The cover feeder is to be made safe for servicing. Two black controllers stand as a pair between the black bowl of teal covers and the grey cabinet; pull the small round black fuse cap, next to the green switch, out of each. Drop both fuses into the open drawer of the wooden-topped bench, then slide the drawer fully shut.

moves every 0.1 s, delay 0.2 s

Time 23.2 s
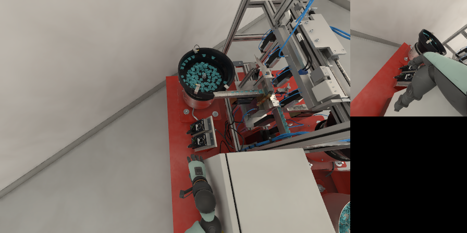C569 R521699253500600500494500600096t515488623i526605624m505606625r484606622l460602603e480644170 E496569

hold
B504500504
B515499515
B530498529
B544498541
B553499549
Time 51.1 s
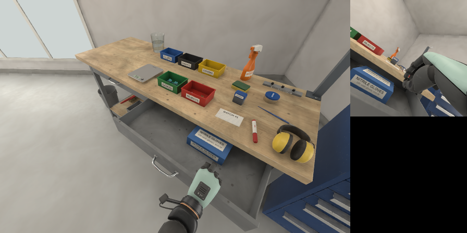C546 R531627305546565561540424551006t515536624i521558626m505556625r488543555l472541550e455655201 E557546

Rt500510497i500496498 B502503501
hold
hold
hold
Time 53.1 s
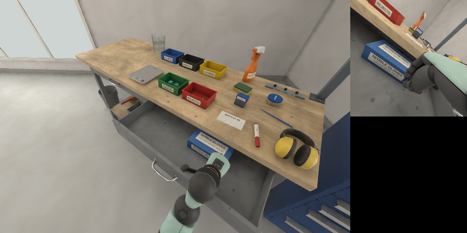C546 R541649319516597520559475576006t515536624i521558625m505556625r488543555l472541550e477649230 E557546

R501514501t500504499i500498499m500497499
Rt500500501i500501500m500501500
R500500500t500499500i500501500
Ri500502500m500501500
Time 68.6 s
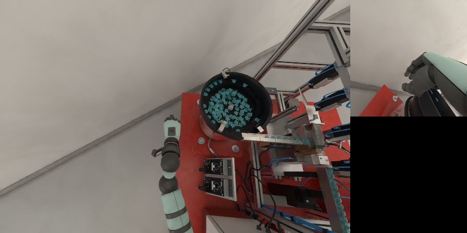C569 R497680308516587547489454588018t515530624i522563625m505563625r489540566l473538559e512648180 E489569

R518544486491504491500
R519543483490503490500
R520542481490503490500
R521540480490503489500
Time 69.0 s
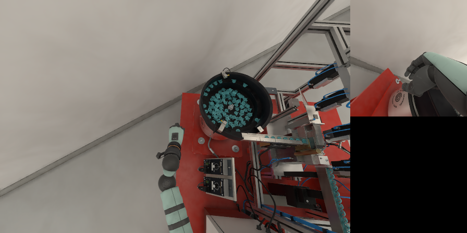C569 R505700302531589533489468594018t515530624i522563625m505563625r489540566l473538559e512648181 E489569

R522538478490503488500
R523536475490503488500
R525534473490503488500
R526531471490502487500
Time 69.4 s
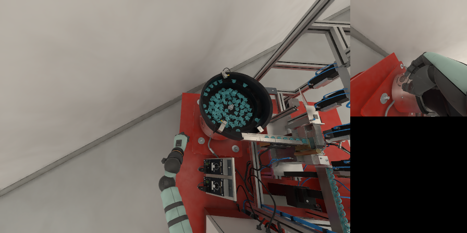C569 R515718293547587518490485598018t515530624i522563625m505563625r489540566l473538559e511648183 E489569

R526528470490502487500
R525524470490502487500
R524520472491501488500
R521516475492500490500
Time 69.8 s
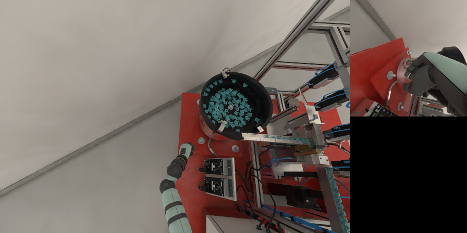C569 R527732279563578504492502600018t515530624i522563625m505563625r489540566l473538559e511649185 E489569

R518512479493500491500
R513507484495501493500
R508504490496501495500
R504502495
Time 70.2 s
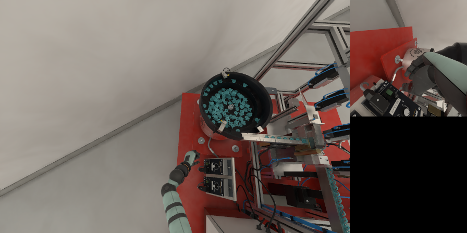C569 R537739268575566494494515599018t515530624i522563625m505563625r489540566l473538559e510649186 E489569

R501501498
R501500500500500500500
R500500500
hold
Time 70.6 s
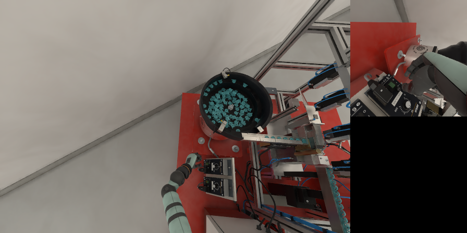C569 R539740264578562491496519598018t515530624i522563625m505563625r489540566l473538559e510649186 E489569

hold
R512506499
R523512498
R527514498
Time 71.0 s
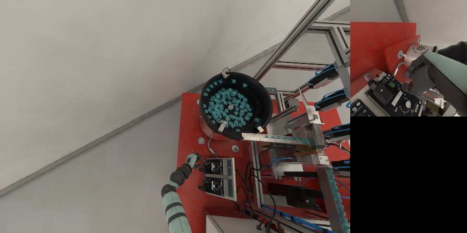C569 R539740264578562492495519598018t515530624i522563625m505563625r489540566l473538559e510649186 E489569

R524513498
R519510498
R515508498
R511506499
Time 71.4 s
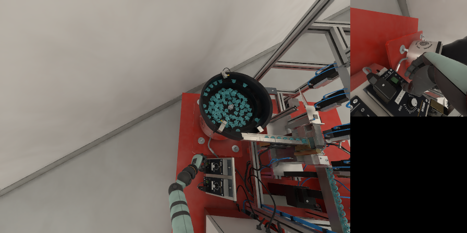C569 R550745264578562491496519598018t515530624i522563625m505563625r489540566l473538559e510649188 E489569

R508504500
R507504500
R506504499
R504502500
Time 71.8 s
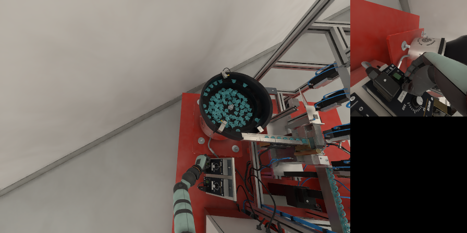C569 R555748263578562491496519598018t515530624i522563625m505563625r489540566l473538559e510649190 E489569

hold
R501500499m500501501
Rt500502500m500500501
Rt500505500i500497501m500496501
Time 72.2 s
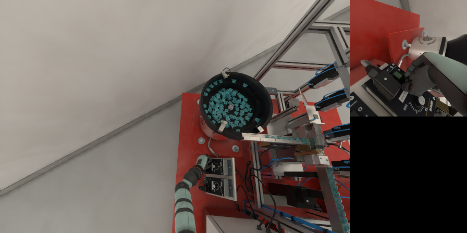C569 R557749263578562492495519598018t515530624i522563625m505563624r489540566l473538559e510649191 E489569

Rt500505500
Rt500505500i500496500m500495500
Rt500500499i499494500m500495500
Rt500499500i499493500m500495500
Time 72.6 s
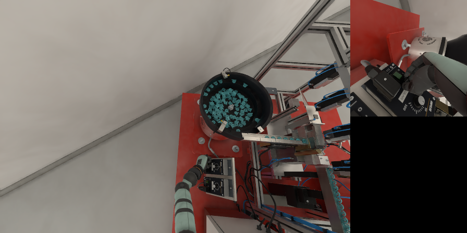C569 R557749263578562492495519598013t515533625i522561626m505560625r489540566l473538559e510649191 E489569

Ri499493499m500495500
Ri499492499m500495500
Rt501510497i499492497m500497498r500500499
Rt503526490i499487494m500490494r500500497l500500498
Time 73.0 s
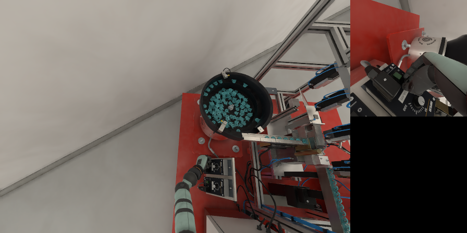C569 R557749263578563492495519598010t515531625i521558627m505555626r489540566l473538559e510649191 E489569

Rt505539481i498480490m500484490
Rt506540479i498478489m500483489r500500497l500500497
Ri498477489m500482489r500500497
R500500499l500500498
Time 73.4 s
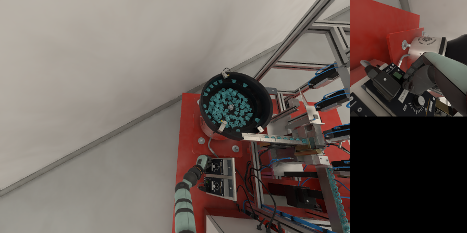C569 R557749263578563492495519598005t514534624i521555626m505553625r489540564l473538558e510649191 E489569

R498499499m500481488r500500497l500500498
R496498499r500500497l500500498
R494497500
R494497500r500501497l500501498
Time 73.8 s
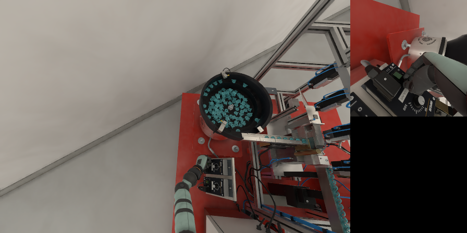C569 R556749263578562492495519598004t514535624i521555626m505554625r489540561l473538555e510649191 E489569

R494496501
R493495501
R491495501r500501499l500501498
R490495501
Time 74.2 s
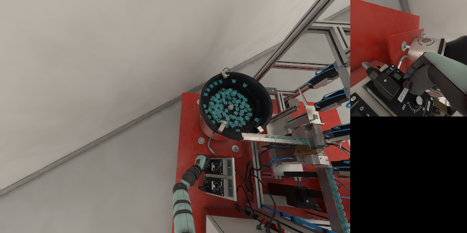C569 R554748263578562492495519598004t514536623i521556626m505554625r488541557l473538553e510649189 E489569

R489494501
R488493501
R487493501
R492495501
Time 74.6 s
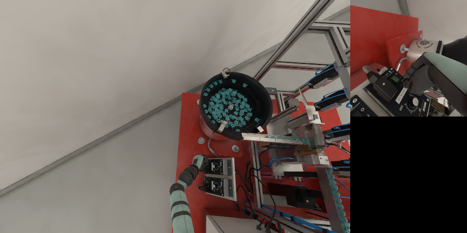C569 R550745264578562492495519598004t514536623i521556626m505554625r488542556l472539551e510649188 E489569

hold
hold
R491496511503499503500t506534483i498478490m500483490r500501500l500501500
R480491523506498507500t505529487i498481491m500485491
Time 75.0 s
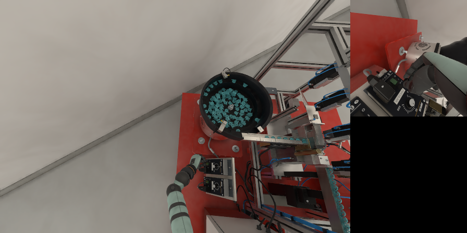C569 R546743264578562492496519598004t514536623i521556626m505554625r488542556l472539551e510649187 E489569

R473486530508497509500t505525490i499483493m500487493
R469483532509497511500t504522492i499484494m500488494
R468481531508496511500t504521492i499485494m500489494
R467479531508496511500t503520493i499486494m500490494
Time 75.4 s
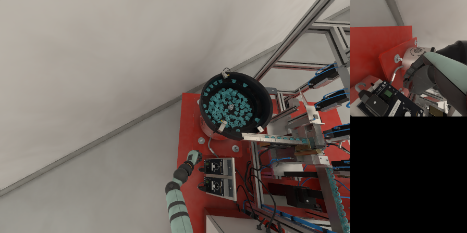C569 R539740272572569499492511599004t514535624i521556626m505554625r488543556l472540551e510649186 E489569

R466477530509496511500t503519493i499487495m500491495
R466475527508495511500t502518493
R467473525508495511500t502518494m500492496
R467471523508495511500t502517494
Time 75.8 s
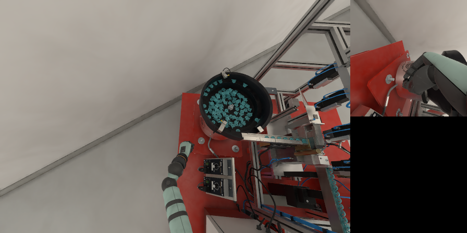C569 R523731287559580512485496599005t515534624i521555626m505553625r488543556l472540551e510649186 E489569

R466470521507495510500i499488495
R466469519507495510500
R467467518507495510500
R468466516507494510500
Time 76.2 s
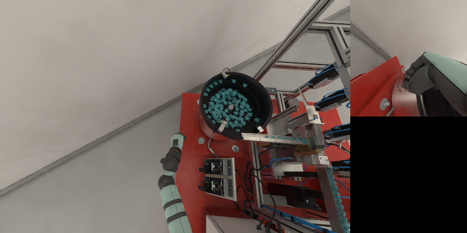C569 R508718298544586526480482596005t515534624i521556626m505553625r488543556l472540551e510649186 E489569

R468465513507494510500
R468464510507494509500
R468462508506494509500
R469461507506493509500
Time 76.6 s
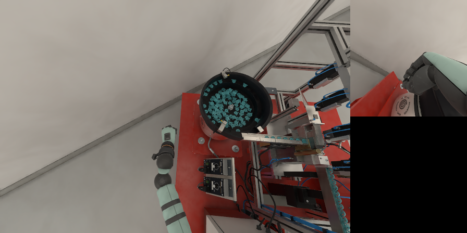C569 R493703305528588538476468592005t515534624i521556626m505553625r488543556l472540551e511649185 E489569

R470461505506493509500
R471461502506493509500t501516495i499489496m500493496
R471459500506493509500
R472458498506493508500
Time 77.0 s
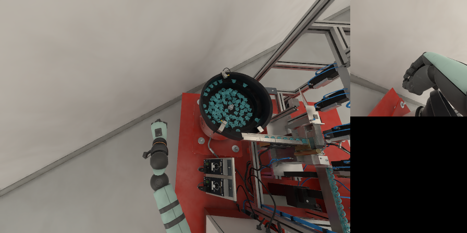C569 R478686309512587548472457586005t515534624i521556626m505553625r488543556l472540551e511649185 E489569

R473458496506493508500
R474458494506493508500
R475458492505493507500
R476457490505493507500
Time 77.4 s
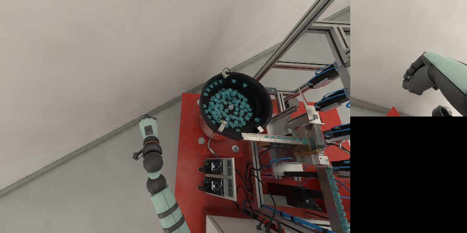C569 R465667308496582556469445578005t515534624i521556626m505553625r488543556l472540551e511649184 E489569

R477457488506492507500
R479457485506492507500t501517494
R481458483505492507500
R482459482505492506500
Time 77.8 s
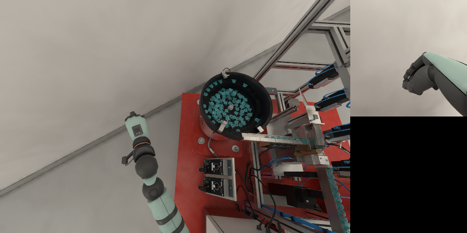C569 R453648304481576562467436569005t515534624i521555626m505553625r488543556l472540551e512649184 E489569

R484462482505493505500
R486467483504494505500
R489472485504495504500
R493478488503496503500
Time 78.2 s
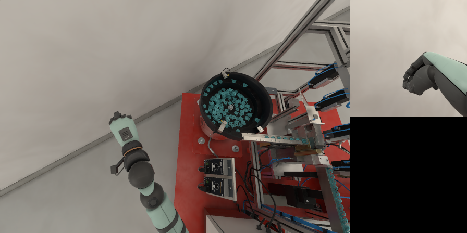C569 R445629296467569564466428560005t514534624i521556626m505553625r488543556l472540551e512649184 E489569

R496489493
R499497498501499501500
hold
hold
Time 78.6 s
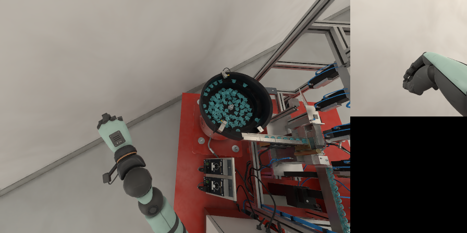C569 R441620291461565565466424555005t514534624i521556626m505553625r488543556l472540551e512649184 E489569

hold
B498502502
B494506505
B490510508
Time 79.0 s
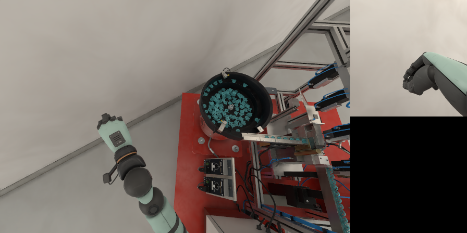C569 R441620291460564565466423555005t514534624i521556626m505553625r488543556l472540551e512649184 E489569

B487513511
B483517514
B479520518
B476524521
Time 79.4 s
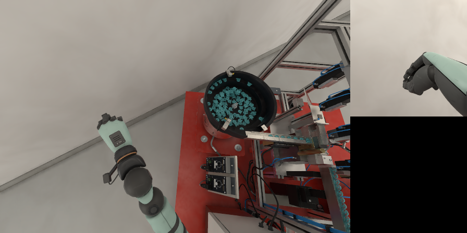C569 R441620291460564565466423555005t514534624i521556626m505553625r488543556l472540551e513649185 E489569

B472527523
B469530526
B466533529
B463536531
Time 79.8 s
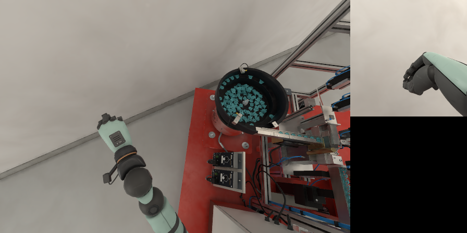C569 R441620291460564565466423555005t514534624i521556626m505553625r488543556l472540551e513649185 E489569

Rt503517494 B460538534
B457540536
B455542537
B453545539
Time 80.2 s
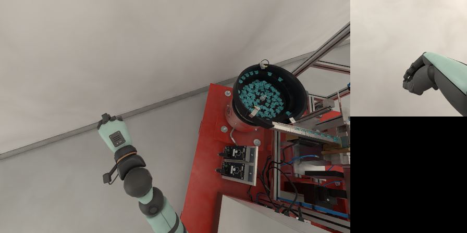C569 R441620291460564565466423555005t514534624i521556626m505553625r488543556l472540551e514649186 E489569

B452546541
B450547542
B447545543
B444543543
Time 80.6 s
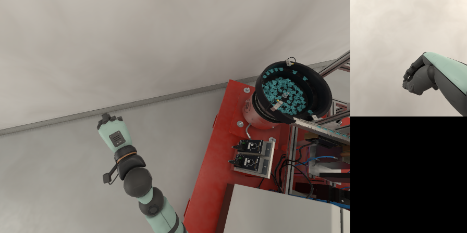C569 R441620291460564565466423555005t515534624i521556626m505553625r488543556l472540551e514649187 E489569

B442543544
B443545544
B445548544
B447549544
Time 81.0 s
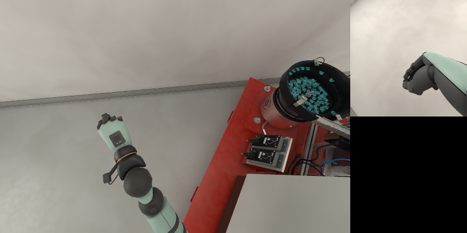C569 R441620291460564565466423555005t515534624i521556626m505553625r488543556l472540551e514648187 E489569

B448549543
B449548543
B450547542
R500500500 B452545540
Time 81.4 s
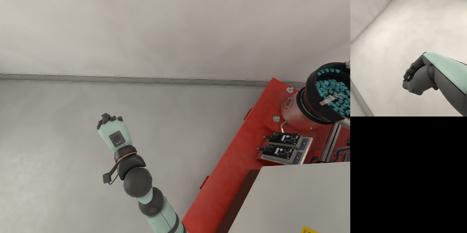C569 R441620291460564565466423555005t515534624i521556626m505553625r488543556l472540551e514648187 E489569

B454544539
B456542537
B458540535
B461538533
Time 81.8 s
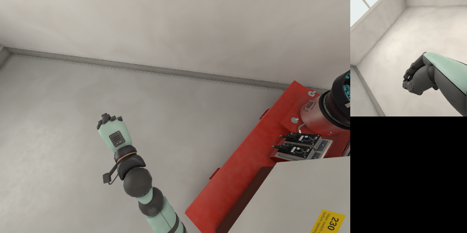C569 R441620291460564565466423555005t515534624i521556626m505553625r488543556l472540551e514648186 E489569

B463535531
B466532529
B469530526
B473527523
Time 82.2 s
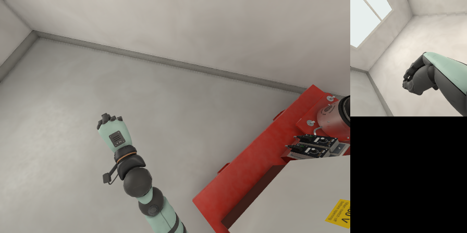C569 R441620291460564565466423555005t515534624i521556626m505553625r488543556l472540551e514648186 E489569

B477523520
B480519517
B484516514
B488513511
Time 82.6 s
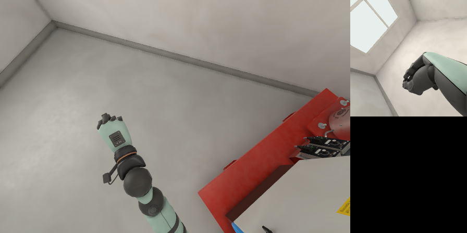C569 R441620291460564565466423555005t515534624i521556626m505553625r488543556l472540551e513648185 E489569

B491509507
B495505504
B498502502
B501504505
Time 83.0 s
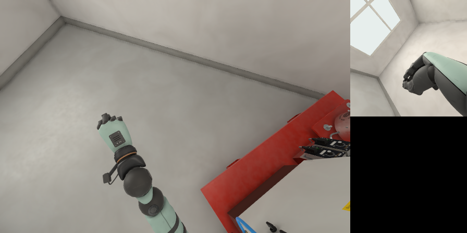C569 R441620291460564565466423555005t515534624i521556626m505553625r488543556l472540551e512648184 E489569

B502509511
B503515518
B503520525
Rt501516494 B504526531
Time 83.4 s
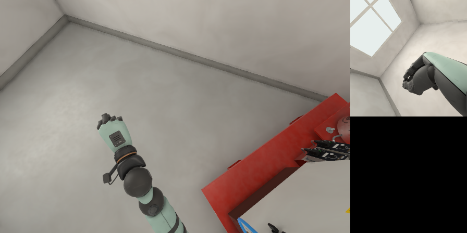C569 R441620291460564565466423555005t515534624i521556626m505553625r488543556l472540551e513648184 E489569

B504531537
B505536543
B505540549
B506544554
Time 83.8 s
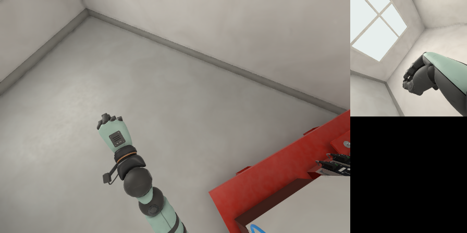C569 R441620291460564565466423555005t514534624i521556626m505553625r488543556l472540551e514649184 E489569

B506548559
B506552564
B507555568
B507558571
